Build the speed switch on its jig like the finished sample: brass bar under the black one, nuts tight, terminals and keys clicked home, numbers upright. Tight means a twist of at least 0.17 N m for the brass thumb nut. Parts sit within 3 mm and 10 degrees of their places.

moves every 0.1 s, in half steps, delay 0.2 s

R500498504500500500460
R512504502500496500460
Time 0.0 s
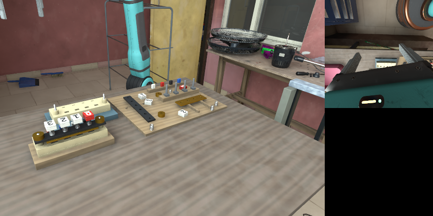C528 R383530462500600500564500577110

R534510501500490500460
R566520498500480500460
R596526495500472500460
R620532494500464500500
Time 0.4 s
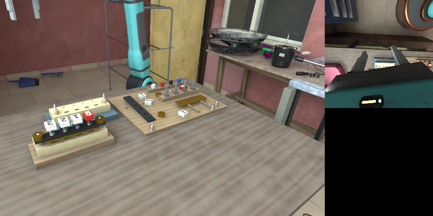C528 R386532462500600500561500579057

R636536492498460500500
R644538494498456498500
R646540493500456498500
R646540493500454498500
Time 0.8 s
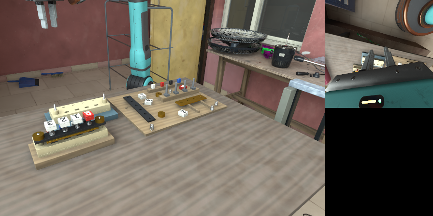C528 R408538461499600500542500591028

R648540491500456498500
R648538491500456498500
R648540491500456498500
R646542491500454498500
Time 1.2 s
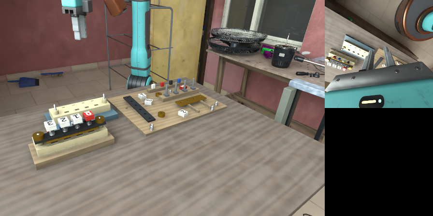C528 R434546459499600500516500599028

R646544491500456498500
R646544491500456498500
R646546489500456498500
R646548491500456498500
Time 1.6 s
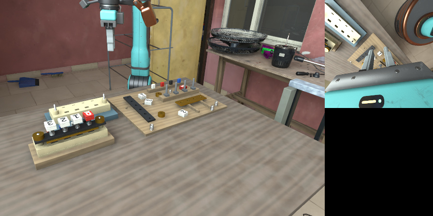C528 R460554457499600500488500599028

R644552492500456498500
R638554492500458498500
R628556492500462498500
R610556493500468496500
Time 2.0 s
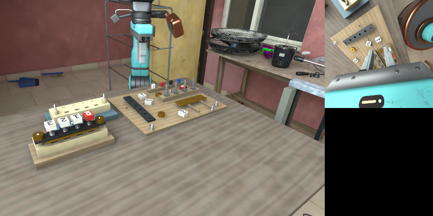C528 R486563455499600500462499592028

R588556495500474496500
R558550498500482498500
R530544499
R510530500
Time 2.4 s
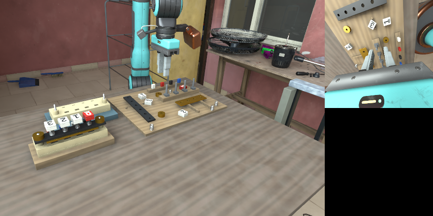C528 R505574454500600500444499583028

hold
hold
hold
hold
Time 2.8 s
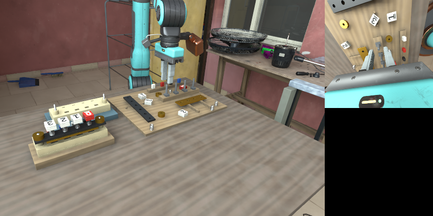C528 R507579454500600500442499582028

hold
R500496504
R500494506
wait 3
R502516500
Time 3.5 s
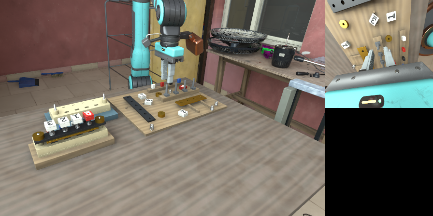C528 R507578454500600500442500582028

R504536498
R504556498
R502560500
R500552502498498500500
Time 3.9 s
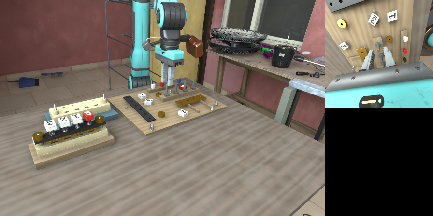C528 R508583453500600500442499582028

R500538502
R500520502
hold
hold
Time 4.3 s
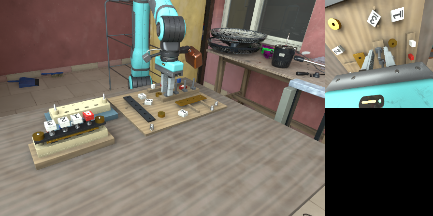C528 R508592453500600500442500581028

hold
R500500502
R500502502
hold
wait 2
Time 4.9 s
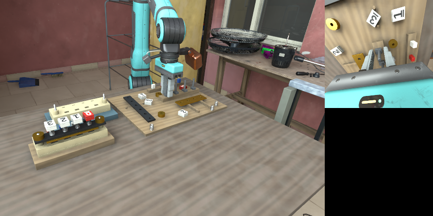C528 R508593453500600500442500581028

R500498502500500500472
hold
hold
hold
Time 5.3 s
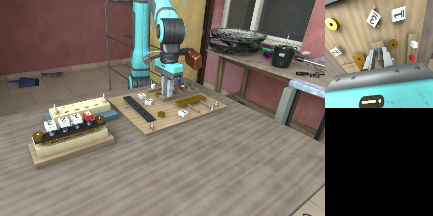C528 R508593453500600500442500581017

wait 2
R500472502
R498446500
R488410494
R472396487
R435402464
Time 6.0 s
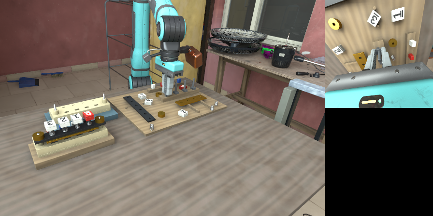C528 R508589453500600500442500581016

R400424445
R374452428500502500500
R366468422
R363480420
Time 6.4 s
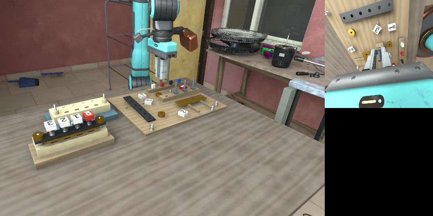C528 R499573448500600500442500581016

R364486422500500502500
R362492422
R361498420
R361506420
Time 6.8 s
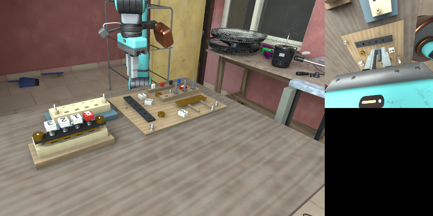C528 R475568433501600500442500582016

R364514422
R370524426
R380532432
R406548447
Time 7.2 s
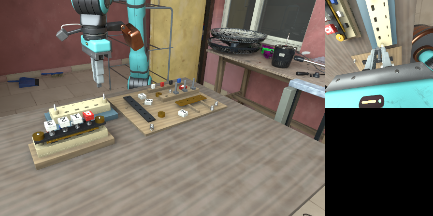C528 R450569419501600500442500581016

R437558466
R469558483
R488546494
R496526500
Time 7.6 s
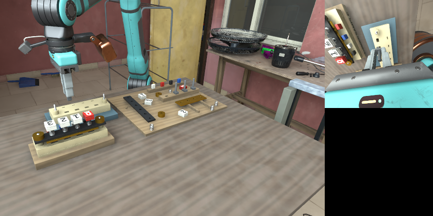C528 R433577408501600501442500582016

hold
R500500504
hold
hold
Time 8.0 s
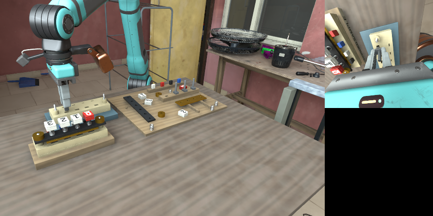C528 R431583407500600500442500582016

hold
R498498502
R496500502
R496504502
R498508502
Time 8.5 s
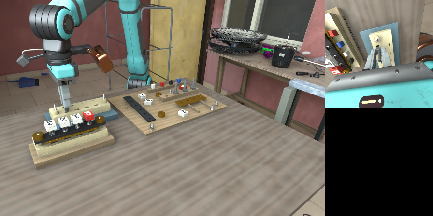C528 R431583407500600500442500582016

R500510502
R500510502
R498512504
R498512504
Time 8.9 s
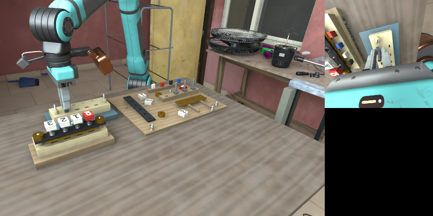C528 R431585407500600500442500582016

R500512504
R500510504
hold
hold
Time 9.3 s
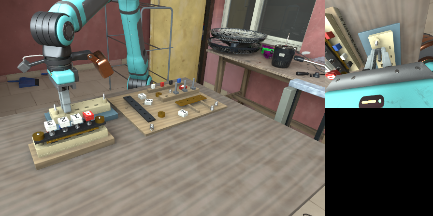C528 R431588407500600500442500582016

hold
R498498504500500500512
hold
hold
hold
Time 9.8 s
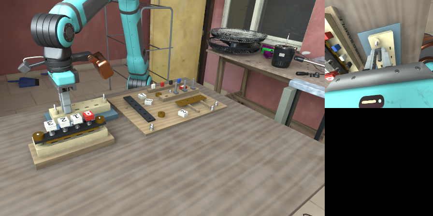C528 R431588407500600500442500581018

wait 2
R510476508
R524456515
R555440534
R582442554
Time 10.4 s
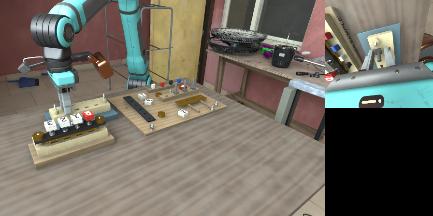C528 R431588407500600500442500582028

R610452569
R624460578
R635474582
R635482584
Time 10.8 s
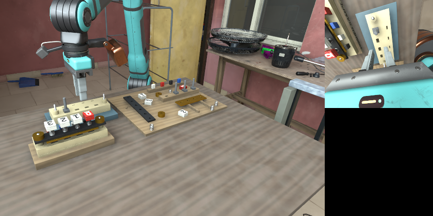C528 R444578415500600500442500582028

R637492584
R637496584
R637502584
R637508586
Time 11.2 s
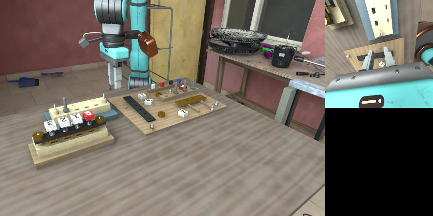C528 R468575430499600500442500582028

R637514584
R635520584
R628528578
R616540572
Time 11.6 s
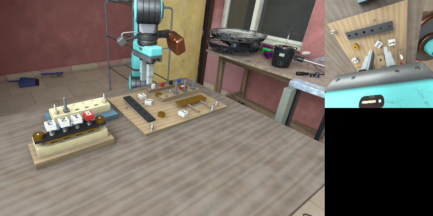C528 R492576444499600500442500582028

R590552555
R563558538
R533556521
R514548510
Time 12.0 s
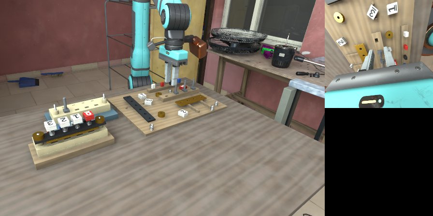C528 R513583457499600500442500582028

R502528504
hold
hold
hold
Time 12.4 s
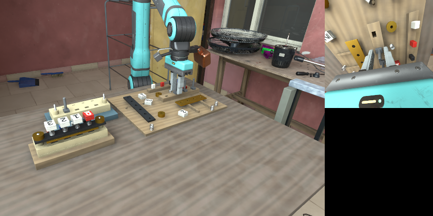C528 R517592460500600500442500582028

hold
R500498502500500500472
hold
hold
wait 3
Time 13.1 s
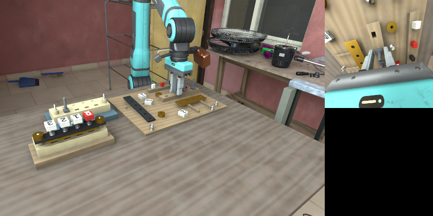C528 R517593460500600500442500582028

hold
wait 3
R500474502
R498450502
R494416498
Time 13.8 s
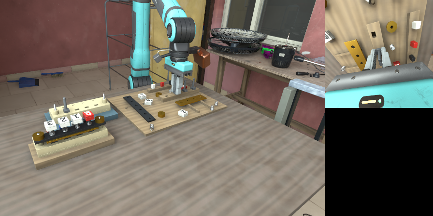C528 R517593460500600500442500582016

R482402491
R449406472
R412424451
R386448433
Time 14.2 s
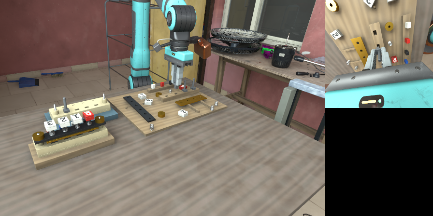C528 R516581459500600500442500581016

R376464428
R374478426
R370482428
R370488426
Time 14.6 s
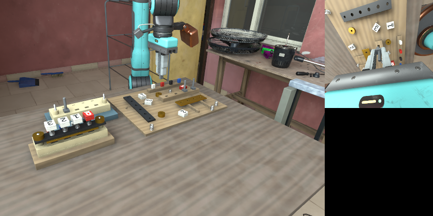C528 R499570448501600500442500581016

R370492426
R372500426
R372504426
R372510426
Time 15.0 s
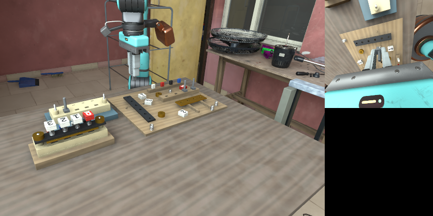C528 R476568435501600500442500581016

R374516428
R382526434
R394534441
R421546456
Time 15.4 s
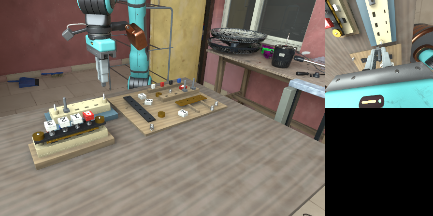C528 R453569421501600501442500581016

R449554472
R476554487
R492542496
R498524502
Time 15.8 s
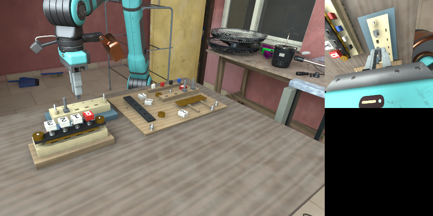C528 R438577412500600500442500581016

hold
R500500502
R500498502
hold
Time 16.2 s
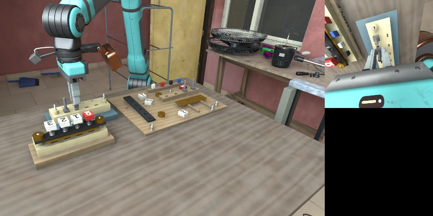C528 R437583411500600500442500582016

hold
R500498502
R500502502
R500506502
R500508504
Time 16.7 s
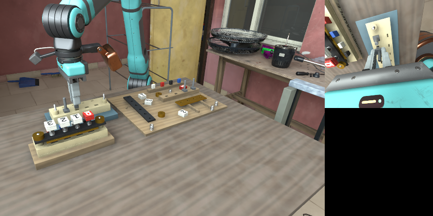C528 R437583411500600500442500582016

R500510504
R500510504
R500512502
R500512502
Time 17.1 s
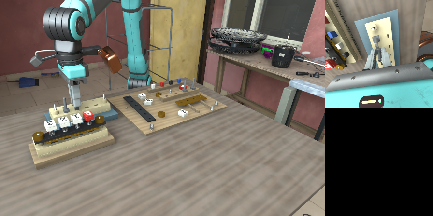C528 R437585411500600500442500582016

R500510502
R500508502
hold
hold
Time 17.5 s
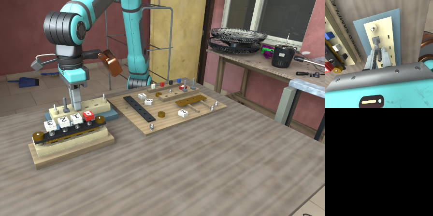C528 R437588411500600500442500582016

hold
R500498502498500500512
hold
hold
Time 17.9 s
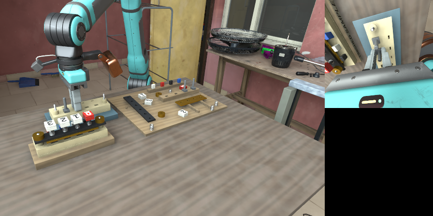C528 R437588411500600500442500582017

hold
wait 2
R508478508
R518458515
R547440533
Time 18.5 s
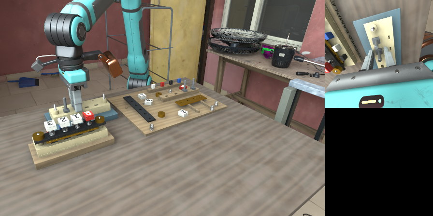C528 R437588411500600500442500582028

R572440548
R600446563
R614456573
R624468576
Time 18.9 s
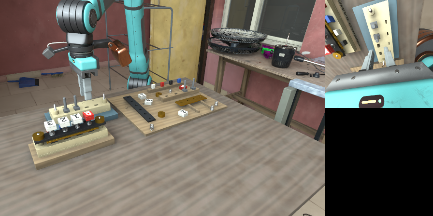C528 R446579417500600499442500581028

R627476580
R629484580
R627488580
R629494580
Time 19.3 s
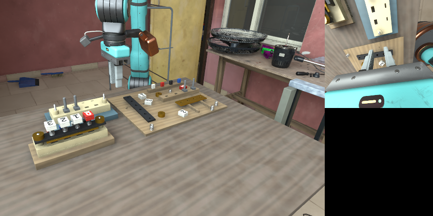C528 R468574430499600499442500582028

R629500580
R629504580
R627510580
R627518580
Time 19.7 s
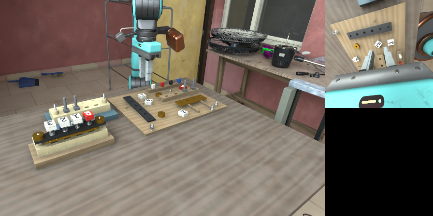C528 R491573444499600499442500582028

R624526578
R616538572
R602548563
R574560548
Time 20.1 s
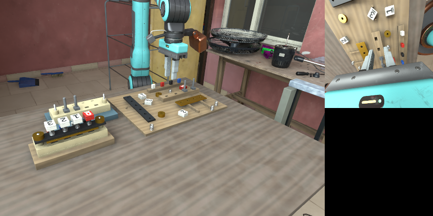C528 R513577458499600499442500582028

R547564529
R520560515
R508546506
R500524502
